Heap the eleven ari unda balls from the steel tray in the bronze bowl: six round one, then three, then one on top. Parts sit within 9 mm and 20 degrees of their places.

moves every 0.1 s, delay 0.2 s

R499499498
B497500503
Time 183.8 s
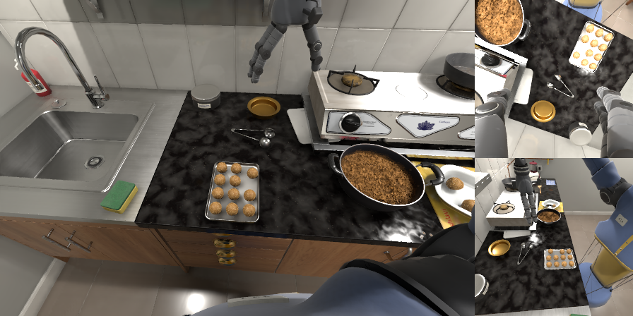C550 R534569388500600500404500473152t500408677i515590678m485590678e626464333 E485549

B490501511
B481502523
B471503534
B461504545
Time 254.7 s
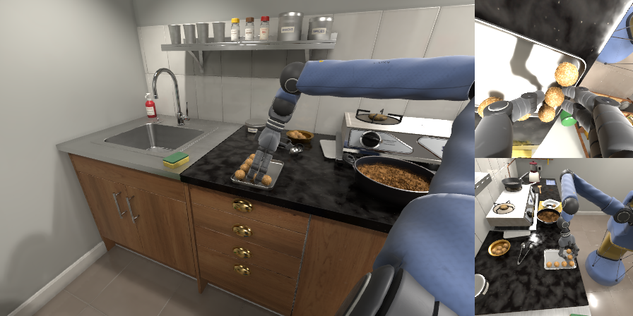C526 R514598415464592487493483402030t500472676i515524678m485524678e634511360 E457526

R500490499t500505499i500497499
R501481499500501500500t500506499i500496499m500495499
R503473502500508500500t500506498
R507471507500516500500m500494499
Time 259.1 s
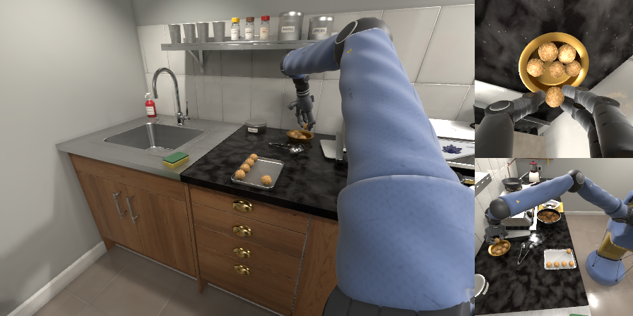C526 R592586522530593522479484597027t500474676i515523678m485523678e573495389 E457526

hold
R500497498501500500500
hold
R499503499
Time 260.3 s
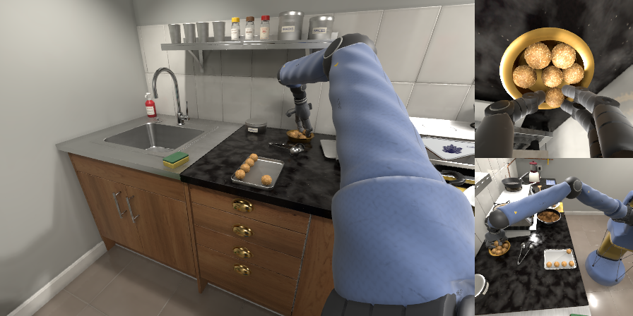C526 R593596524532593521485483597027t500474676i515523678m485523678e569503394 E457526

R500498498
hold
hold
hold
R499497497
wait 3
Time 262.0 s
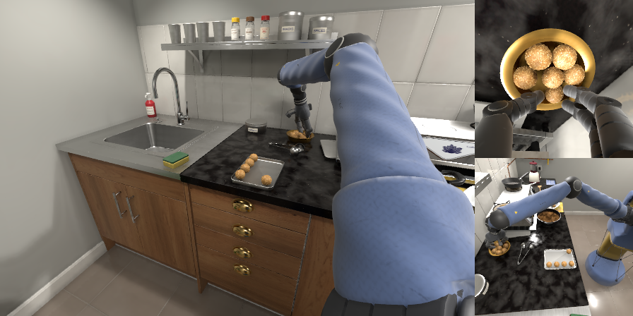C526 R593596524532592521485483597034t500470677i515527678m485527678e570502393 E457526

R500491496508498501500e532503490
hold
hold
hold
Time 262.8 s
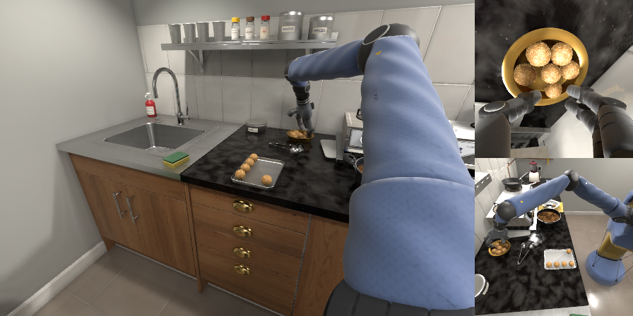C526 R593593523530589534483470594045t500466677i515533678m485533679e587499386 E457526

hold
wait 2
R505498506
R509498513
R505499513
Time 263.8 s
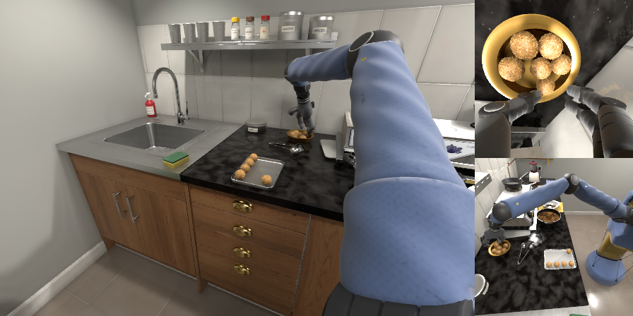C526 R594592528530589533483471594044t500466677i515533678m485533679e582501390 E457526

R499497500
R499489498
R498482496501499500500
R490482486500494501500e513495493
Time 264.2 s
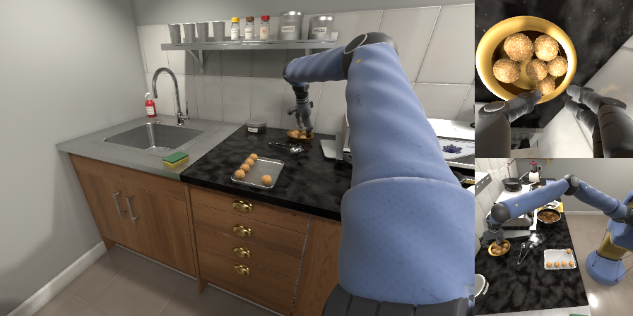C526 R594592530530589533483471594044t500466677i515533678m485533679e579502391 E457526

R483486476499489501500e527491485
R477490468498487501500e532489481
R473493465498487501500
R469496462498486501500
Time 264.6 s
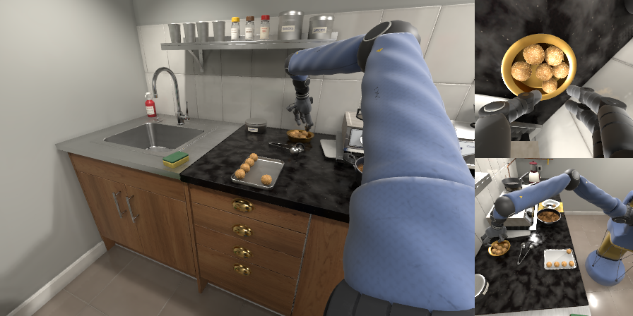C526 R588586524526590536473470592045t500466677i515533678m485533679e586497386 E457526

R468497460497485501500
R467497458497485501500
R466496458496485501500
R466497457496485501500
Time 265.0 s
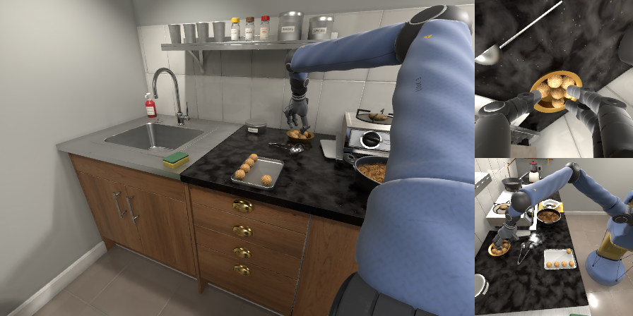C526 R575585508517591539455472585045t500466677i515533678m485533679e601493376 E457526

R466498457496485501500
R466498458497485501500
R465498458497485501500e514499489
R465498458496485501500
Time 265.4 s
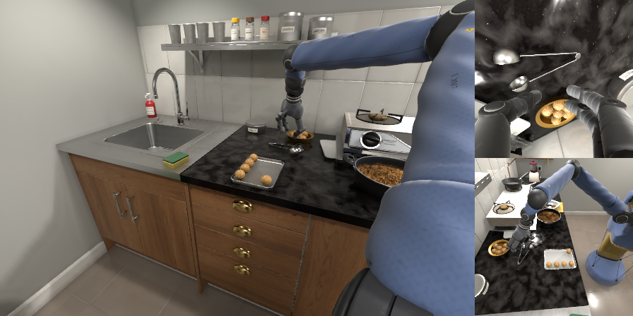C526 R561584491508592538438475574045t500466677i515533678m485533679e612491368 E457526

R465499458496485501500
R465500458496484500500
R465500459497484500500
R464500459497485500500
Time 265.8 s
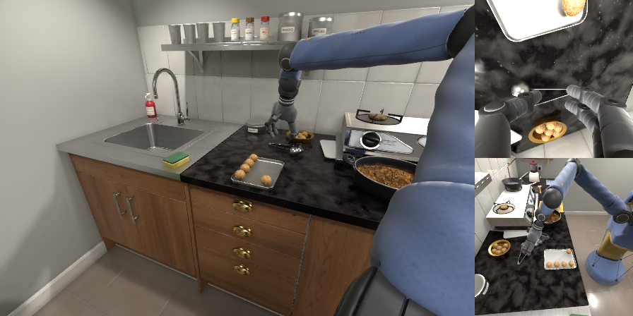C526 R546584474500593536423477560045t500466677i515533678m485533679e618490363 E457526

R464501458496485500500
R464502458496484500500
R465501459497484500500e500499498
R465501459497485500500e497497499
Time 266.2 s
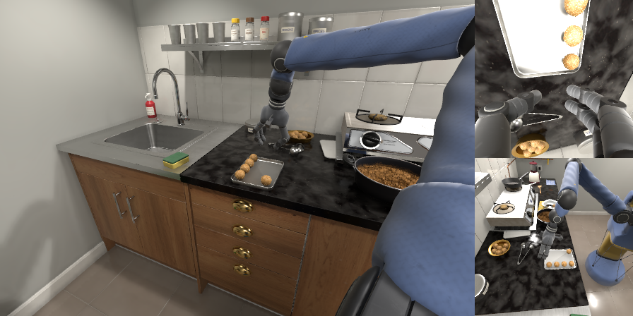C526 R531585457493594532412479542045t500466677i515533678m485533679e620489360 E457526

R464501458497485500500
R466501461497484500500
R470501466497484499500
R477502473497486499500
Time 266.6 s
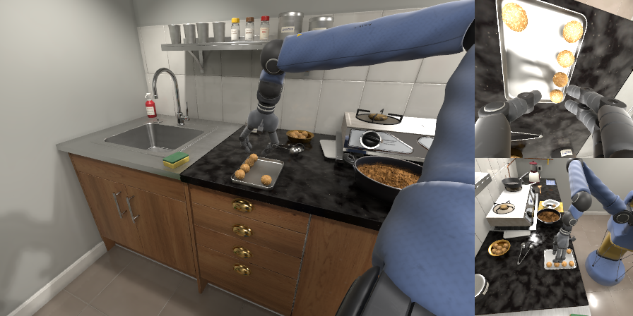C526 R517585440488595528404481522045t500466677i515533678m485533679e619486359 E457526

R483503481497489500500
R490502488498492500500
hold
hold
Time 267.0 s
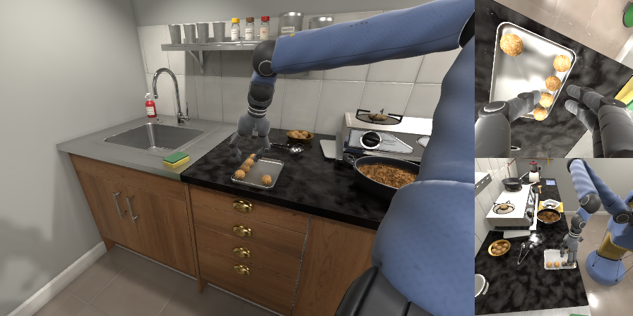C526 R508587430485596522402483505045t500466677i515533678m485533679e616484360 E457526

R500499499
hold
hold
hold
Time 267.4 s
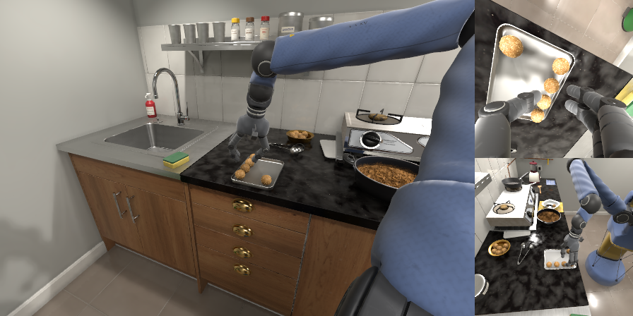C526 R508587430484596522401483503045t500466677i515533678m485533679e616484360 E457526

R499499500
hold
hold
hold
R501513498t500504500i500496500m500495500
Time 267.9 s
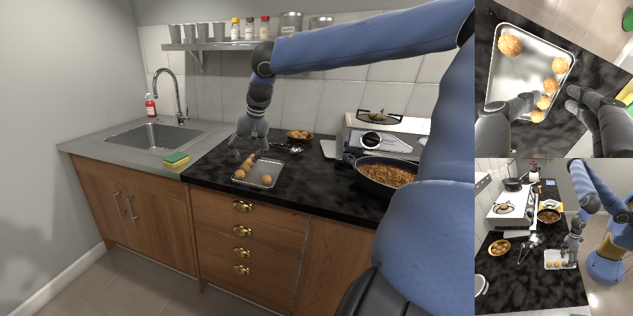C526 R508587430484596522401483503045t500466677i515533678m485533679e616484360 E457526

R501527498t500505500i500495500m500494500
R501528499t500505500m500494500
R501517499t500505500i500495500m500494499
R500506498t500505500i500495500m500494499
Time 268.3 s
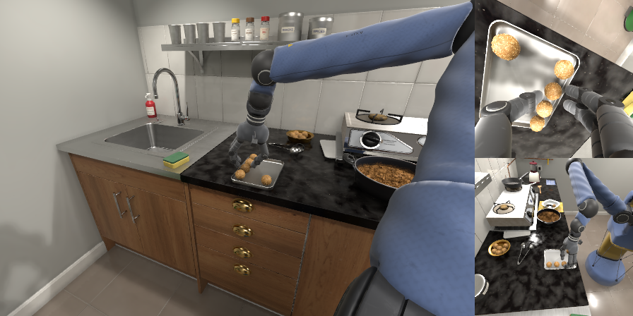C526 R508595430484596522401483503037t500470677i515529678m485528678e616487362 E457526

Rt500505500i500495500m500494500
Rt500501500i500499500m500499500
Rt500504498i500498499m500498499
Rt500507497i500496498m500496498
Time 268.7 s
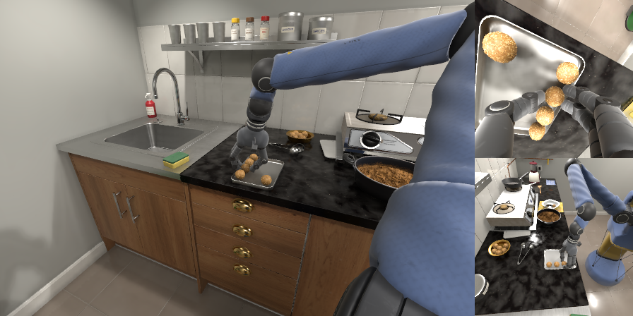C526 R508598430484596522401483503029t500473677i515525678m485524679e616490364 E457526

Rt500508497i500495498m500494498
Rt500507498
R500497498i500495499
R500489499
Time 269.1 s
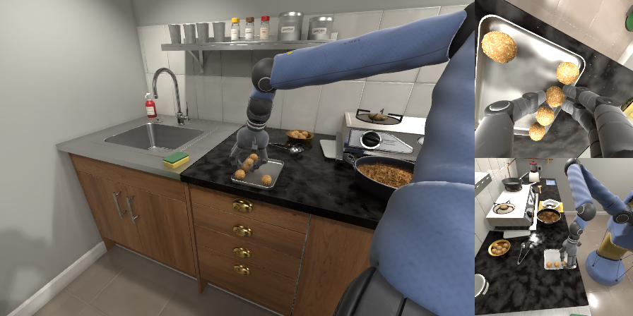C526 R508598430484596522401483503027t500475676i515525678m485524678e616490364 E457526

R500479500
R502471508
R504468518
R509475534
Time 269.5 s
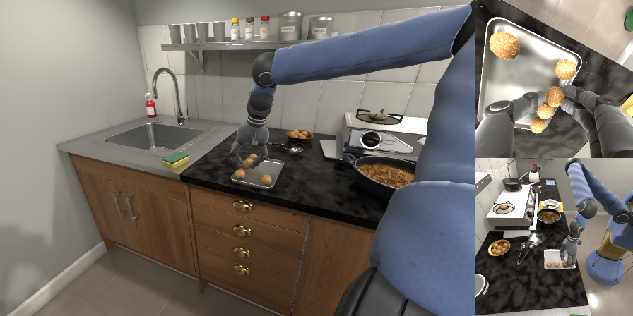C526 R508593430484596522401483503027t500475676i515525678m485524678e616488362 E457526

R513485545500499500500
R517493551500492500500
R520496551500485500500
R523497550501481500500
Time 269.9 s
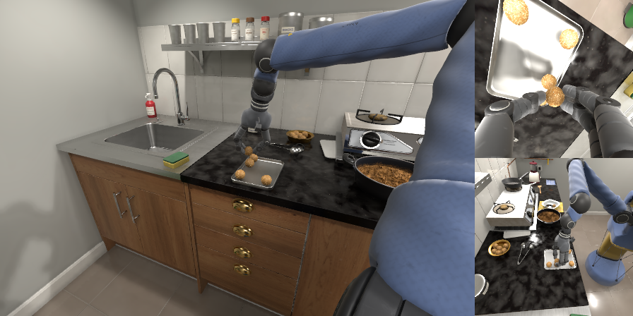C526 R512585446484596521401483501027t500475676i515525678m485524678e613485362 E457526

R525498548501480500500
R526497547501480500500e483499512
R529498546501480500500e479498513
R532497544502480500500
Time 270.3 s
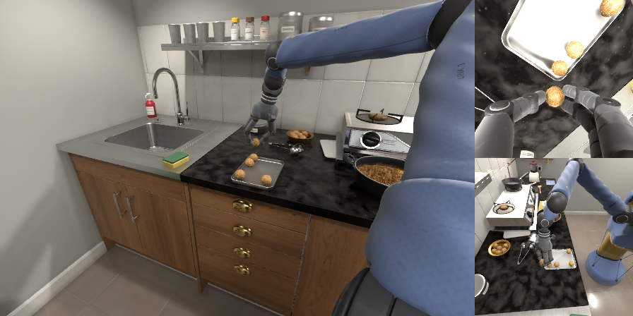C526 R522585467478597515405482475027t500475676i515525678m485524678e609485366 E457526

R535498542502481500500
R537498540501481500500
R538498538501480499500
R540497536501480499500
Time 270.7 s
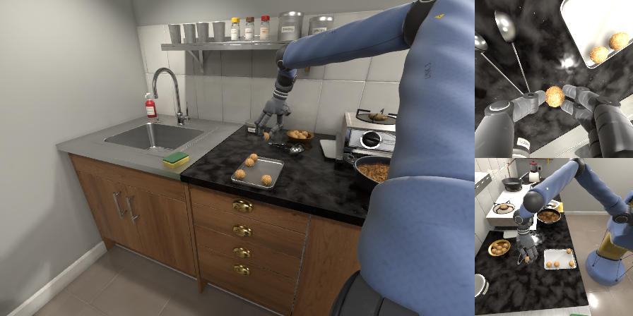C526 R535585486474596508416482449027t500475676i515525678m485524678e599484371 E457526

R543497533501481500500
R545498531501481500500
R547498528501481499500
R547498525501483499500
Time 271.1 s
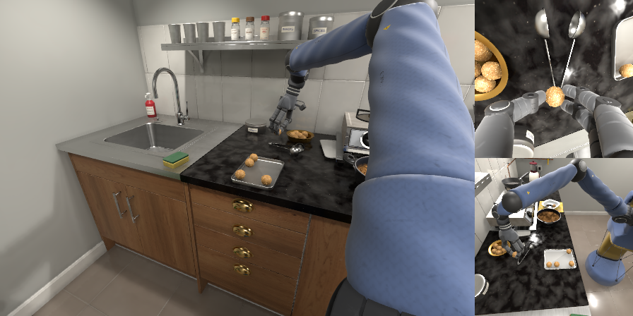C526 R553584501473596500434482427027t500475676i515525678m485524678e585485379 E457526

R548498522501487500500
R550499519501493500500
R551499517
R547501513
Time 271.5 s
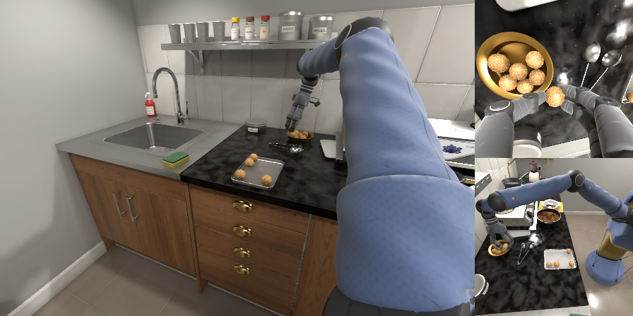C526 R573584512473596494452482414027t500475676i515525678m485524678e574495389 E457526

R540502509
R529505505
R519505502
R509503500
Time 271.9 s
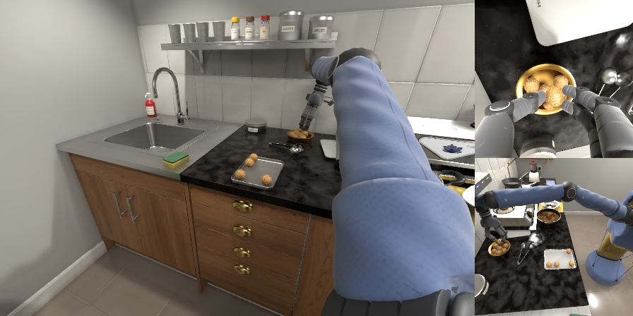C526 R591585518473596494453482414027t500475676i515525678m485524678e575510396 E457526

hold
hold
R499498497
R499499497501500500500
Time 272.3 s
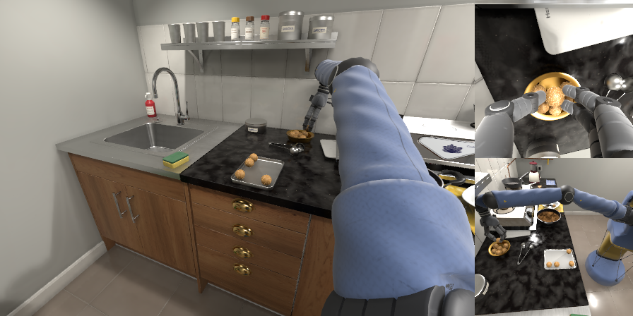C526 R595587519473596495452482414027t500475676i515525678m485524678e576515397 E457526

R500505496
R500509494
R500512495
R500510496
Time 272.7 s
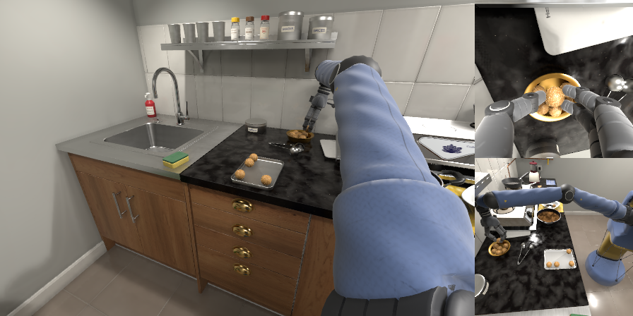C526 R595589518473596496452483414027t500475676i515525678m485524678e577514397 E457526

R500507497
R500503497
R499500497
hold
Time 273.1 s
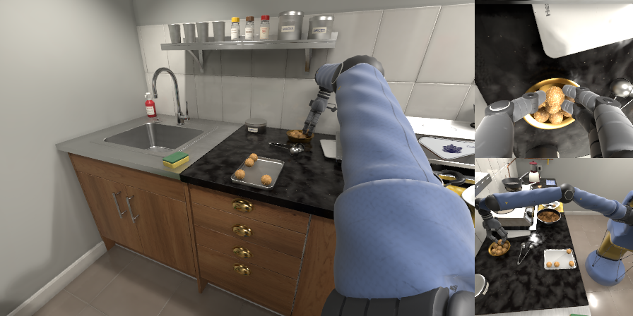C526 R595593518473596496452483414027t500475676i515525678m485524678e578514396 E457526

hold
hold
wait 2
R499498496
hold
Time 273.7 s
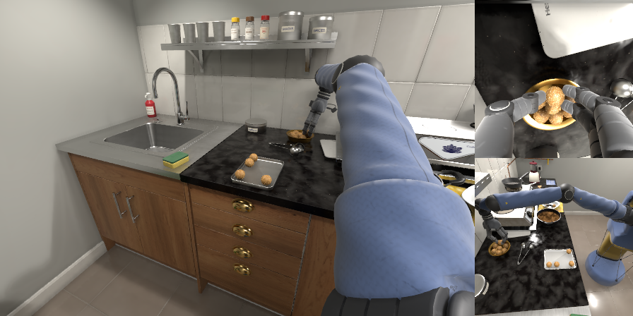C526 R595593518473596496452483414027t500475676i515525678m485524678e579514396 E457526

R499497497
hold
hold
R500499497t500504499i500496499m500495499
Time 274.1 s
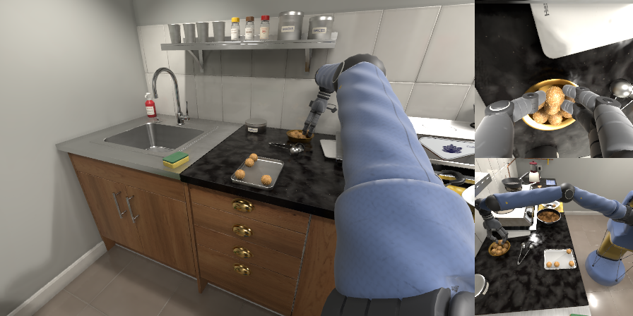C526 R595593517473596496452483414027t500475676i515525678m485524678e579513396 E457526

Rt500501500i500499500m500498500
Rt500499500i500501500m500501500
R499498498t500498500i500502500m500502500
R499497498t500497500i500504500m500504500
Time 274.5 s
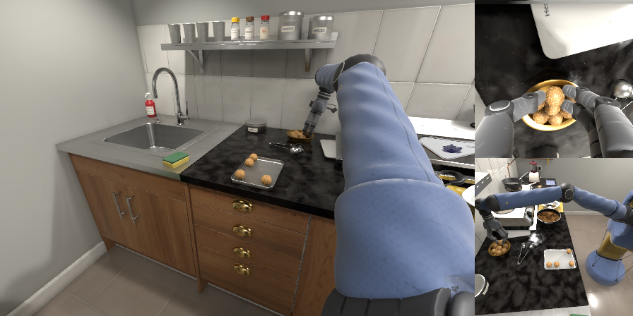C526 R595594517473596496452483414028t500474676i515525678m485524678e579513396 E457526

R499495498t500496500i500504500m500504500
R499489497t500494500i500505500m500507500
R497483495i500504500
R489482487501498501500e496492498
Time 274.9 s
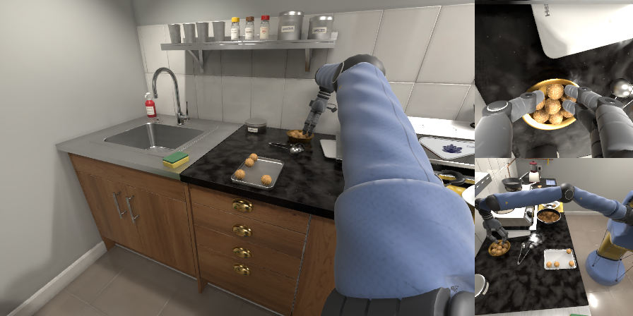C526 R595593518473596496452483414037t500470676i515529678m485528678e579514396 E457526

R480485477501496502500e499480492
R473489470502495502500i500501500e505473486
R470494465502495502500e512476484
R469496464501495502500e517483485
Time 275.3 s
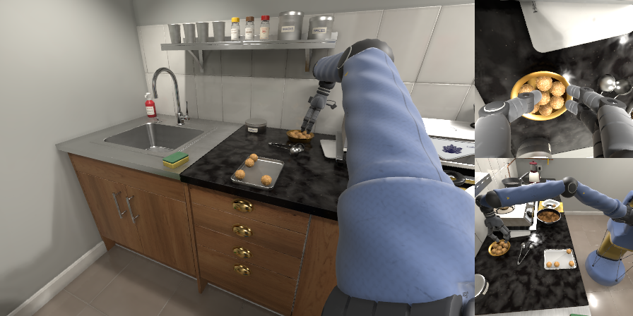C526 R590587512472596496456483412044t500466676i515532678m485533678e579505392 E457526

R471497465500495502500e520489486
R472497467500495501500e522492485
R470497466500495502500
R468497464500494502500
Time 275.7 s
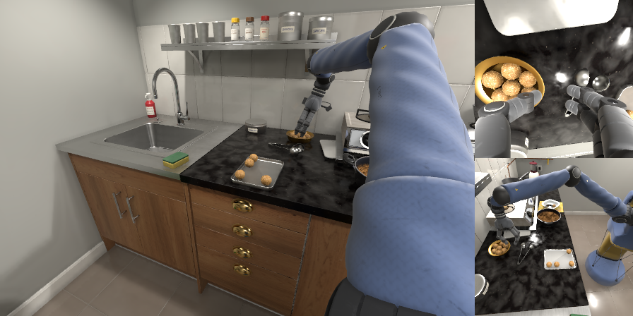C526 R577586498470595497463485408044t500466676i515533678m485533678e589494383 E457526

R467497462500494503500
R465497460501494503500
R463498458501494503500
R462498458501494503500
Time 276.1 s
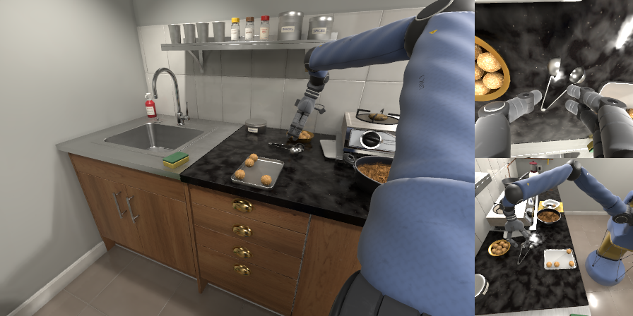C526 R564585484467594496470486406044t500466676i515533678m485533678e603490373 E457526

R462498459500494503500
R463499459500494503500
R463500459500494503500
R462500459500494504500
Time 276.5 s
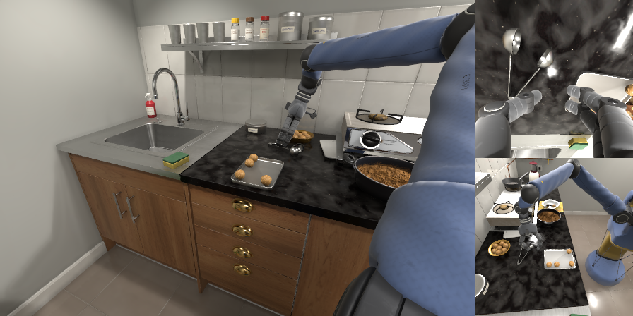C526 R548585467464593496479487403044t500466676i515533678m485533678e616491364 E457526

R462501459500493504500
R462501459501493504500
R462502459501494504500
R462501459500494504500
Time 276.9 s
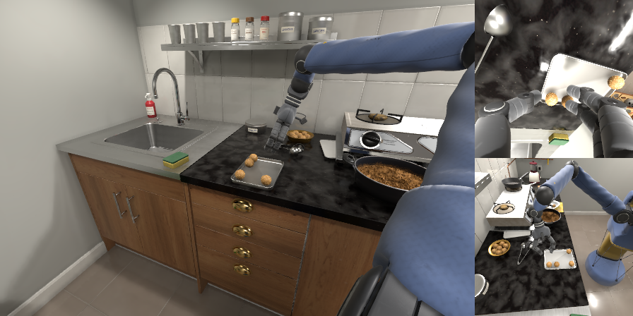C526 R532585451461592494488488401044t500466676i515533678m485533678e625495360 E457526

R462501459500494503500
R462501459500494503500
R464501462500494504500
R468501466500493504500
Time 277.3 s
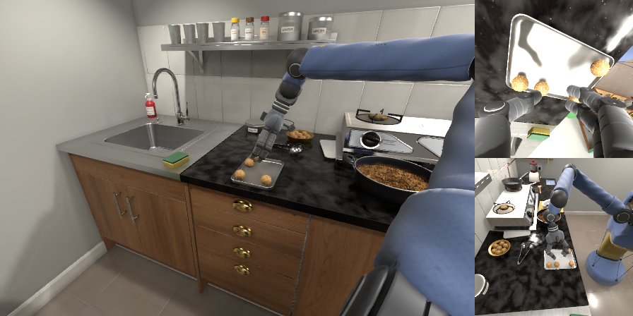C526 R517587434458590492497490401044t500466676i515533678m485533678e630501359 E457526

R475502473500494504500
R482503481500495503500
R490502489
R496500495
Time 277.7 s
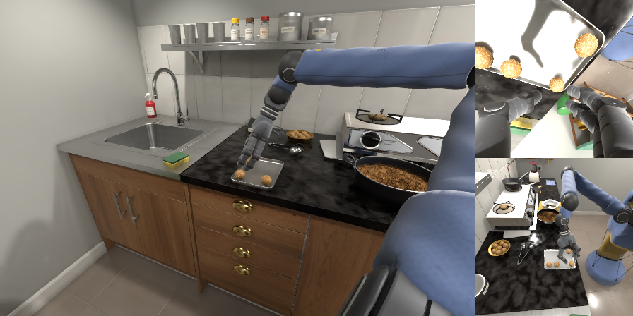C526 R505588421455589489506490401044t500466676i515533678m485533678e631505360 E457526

hold
hold
hold
hold
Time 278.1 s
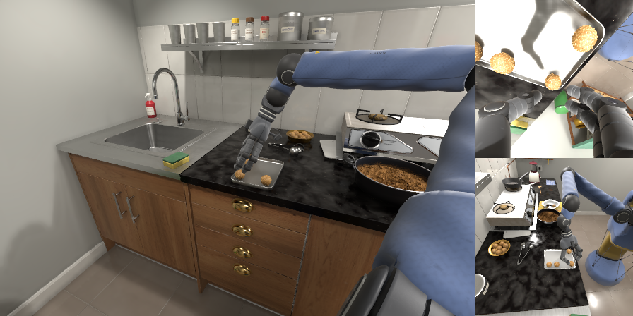C526 R503588419454588488507490401044t500466676i515533678m485533678e631506361 E457526

hold
R500499500
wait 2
R500500499i500499500m500499500
R500512499t500505500i500495500m500495500
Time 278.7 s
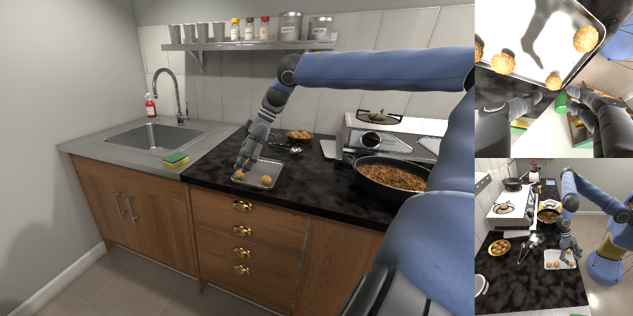C526 R503588420454588488507490401044t500466676i515533678m485533678e631506361 E457526

R501524499
R501525499t500505500i500495500m500495500
R500516498t500505500i500495500m500495500
R500506498t500504500i500495500m500495500
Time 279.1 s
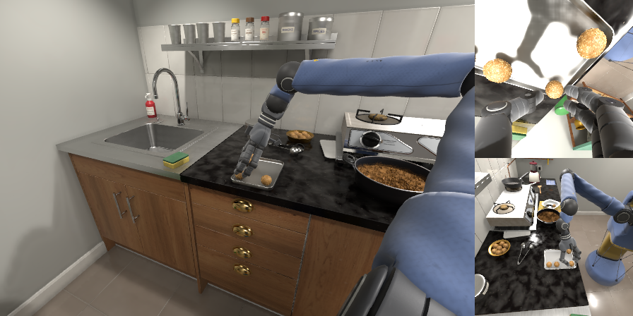C526 R503595420454588488507490401036t500470676i515529678m485529678e632509363 E457526

Rt500505500i500495500m500495500
Rt500501500i500499500m500499500
Rt500504499i500497499m500497499
Rt500507497i500495498m500495498
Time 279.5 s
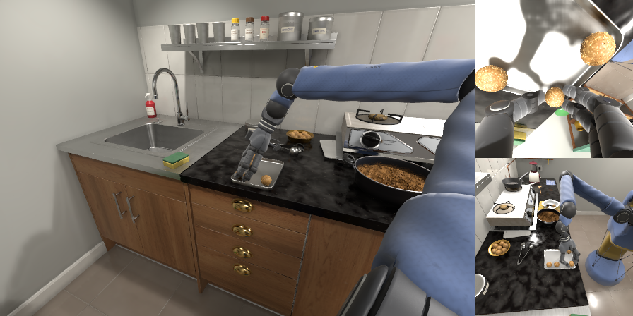C526 R503598420454588488507490401029t500473677i515525679m485525679e632512364 E457526

Rt500508497i500494498m500494498
Rt500508497i500494498m500493498
R499497498t500508498
R499489498
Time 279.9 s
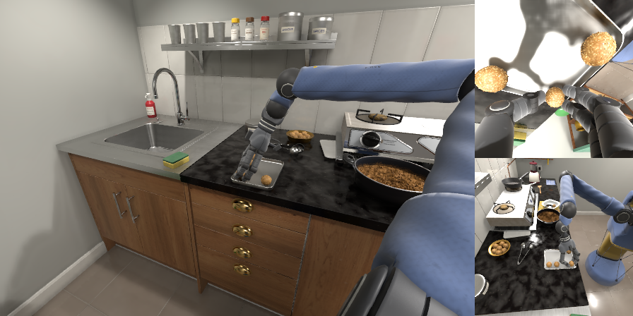C526 R503598420454588488507490401028t500475676i515525678m485525678e632512363 E457526

R501479500500501501500
R507470506500506501500
R514468513500511500500
R524475524500515500500
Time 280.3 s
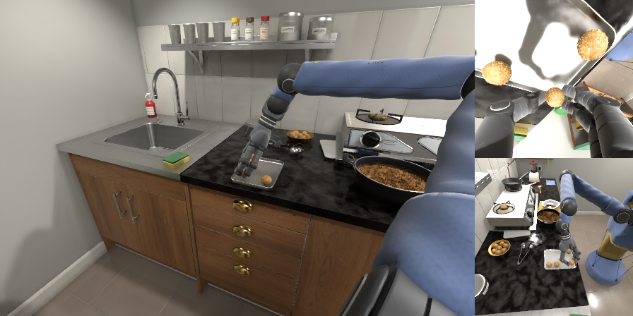C526 R504593420453588488506490401027t500475676i515524678m485524678e632510362 E457526

R532486534500516500500
R537495540500516500500
R538497541500515499500
R538498540501515499500
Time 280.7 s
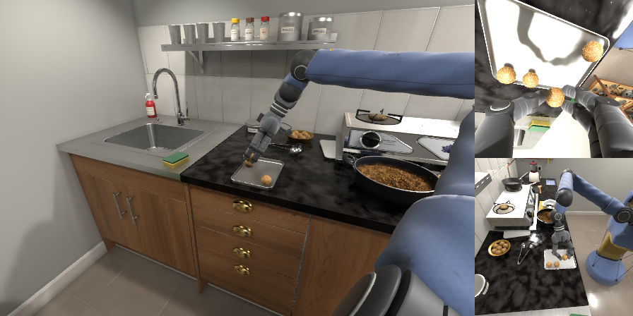C526 R514585432451587498485490402027t500475676i515524678m485524678e637511358 E457526

R538498540501516499500
R538499540501516499500
R539499541501516499500
R538498541501516499500
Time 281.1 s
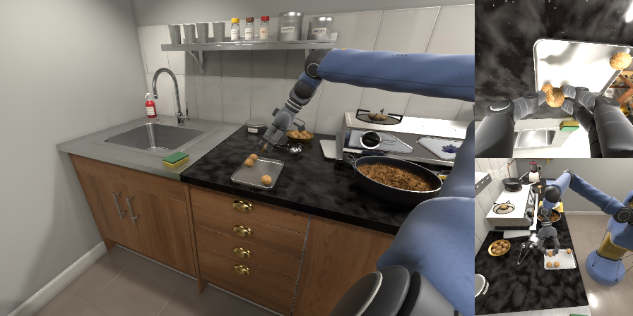C526 R529585450452587508464489407027t500475676i515524678m485524678e640513356 E457526

R538498540501516499500
R537498540501516499500
R537498540501516499500
R537498541501516499500
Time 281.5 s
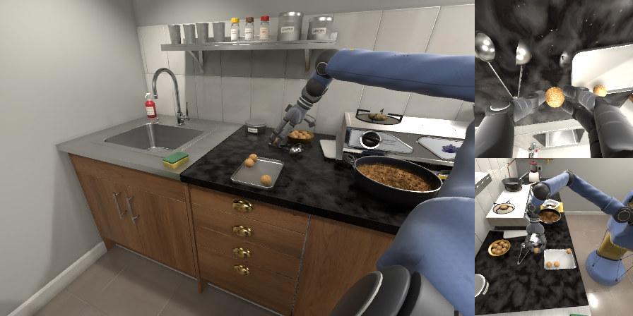C526 R545585468455588518445489417027t500475676i515524678m485524678e640513356 E457526

R537498541501516499500
R537499541501516499500
R537498541501516499500
R537498541502516499500
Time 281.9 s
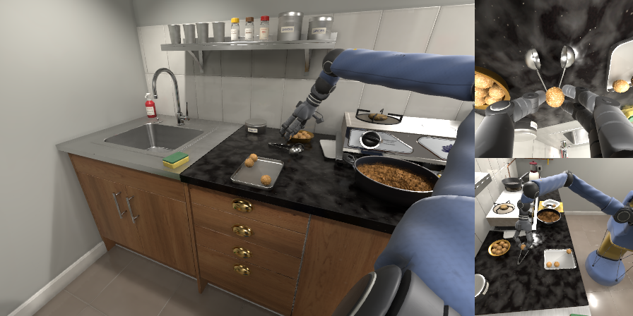C526 R561585485461588527428489432027t500475676i515524678m485524678e637513359 E457526

R537497541502516499500
R536498540501516499500
R535498539501516499500
R531499535502516499500
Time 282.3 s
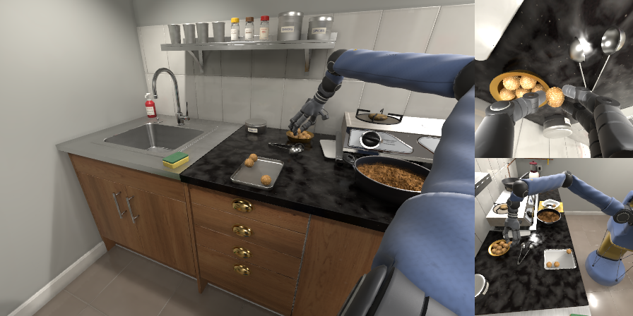C526 R576585503468588535414489449027t500475676i515524678m485524678e632512364 E457526

R527500531502516499500
R521501523501514499500
R514503515501511499500
R507501507
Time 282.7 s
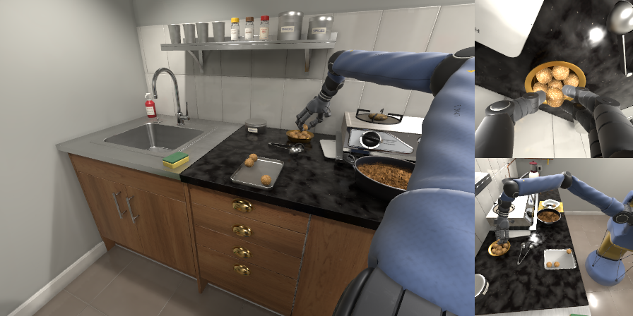C526 R589586518477588541405489470027t500475676i515524678m485524678e623511370 E457526

hold
R500498499501501500500
R499499498501501500500
hold
